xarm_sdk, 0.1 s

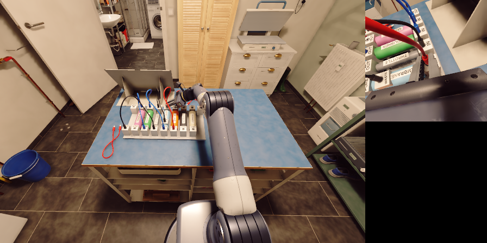R 716 262 96, 11 82 -56, 99 -11 3, 13. Base. Camera 21 155 692, 68 1 -74, 2 -100 0
arm.set_servo_cartesian([716.1, 261.8, 95.8, 176.7, -56.2, 86.3])
arm.set_gripper_position(97)
base.move(0.0, 0.0, 0.0)

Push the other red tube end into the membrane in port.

arm.set_servo_cartesian([714.9, 262.2, 87.8, 177.4, -55.9, 85.9])
arm.set_gripper_position(3)
base.move(0.0, 0.2, 0.0)
